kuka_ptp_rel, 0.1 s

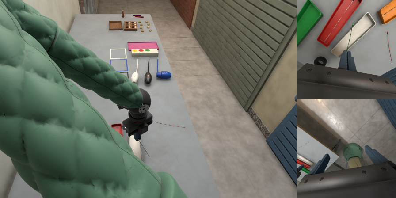R joints 102 28 -83 112 -76 97 -95, 640 31 371, 0 0 -100, 0 -100 0, 110. L joints -9 124 -29 133 93 -40 -80, 442 553 92, 0 0 -100, 91 -42 0, 1. Torso joints 699. Camera 34 334 751, 66 29 -69, 45 -89 5

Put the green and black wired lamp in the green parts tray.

R: PTP_REL {A1 -0.05, A2 0.00, A3 -0.04, A4 0.01, A5 -0.05, A6 -0.04, A7 -0.01}
L: PTP_REL {A1 2.04, A2 0.83, A3 -3.78, A4 0.21, A5 0.43, A6 1.59, A7 -6.24}
L: GRIP(5.0)
